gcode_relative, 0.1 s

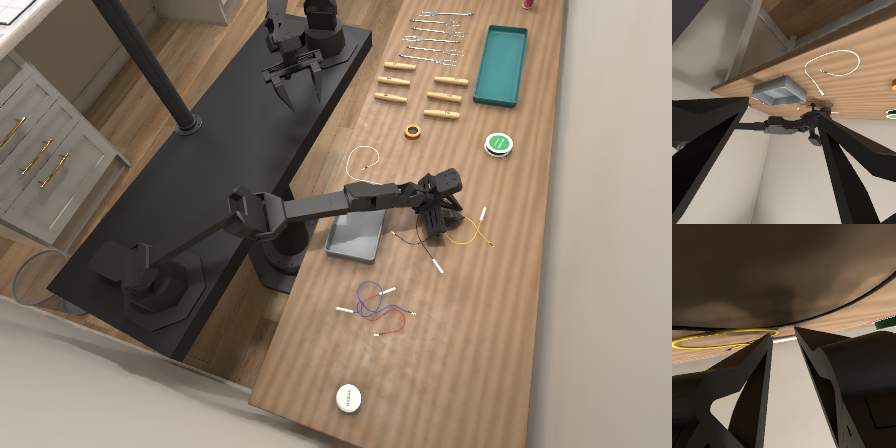R 666 -17 15, 73 39 -56, -47 88 0, 22. L 229 59 163, 57 -52 -64, 68 74 0, 66. Camera 653 -506 818, -28 38 -88, 90 42 -11

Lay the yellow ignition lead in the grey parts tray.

G4 P0
